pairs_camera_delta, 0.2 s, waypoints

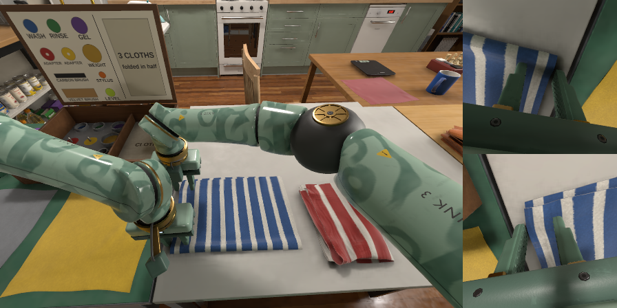R -131 88 524, 1 70 72, 100 -5 3, 32. L -124 193 423, 4 69 73, -100 7 -1, 32. Base. Head 0 46. Camera 1216, 0 -70 -72

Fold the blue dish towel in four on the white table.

R: position x=+0 y=+1 z=+2 | L: position x=+0 y=+2 z=+1 | base forward=+0 left=+0 turn_left=+0.0
